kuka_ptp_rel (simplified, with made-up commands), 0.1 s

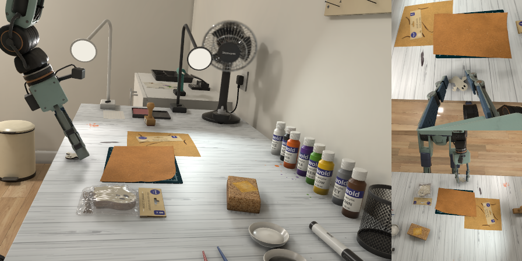R joints -10 44 28 146 39 -41 156, 356 185 27, 44 10 -89, 23 -97 0, 53. Torso joints 347. Camera 442 -683 322, 22 94 -26, 97 -20 10

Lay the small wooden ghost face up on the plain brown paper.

PTP_REL {A1 0.10, A2 -1.76, A3 0.26, A4 0.33, A5 1.06, A6 1.31, A7 -0.63}
GRIP(50.5)
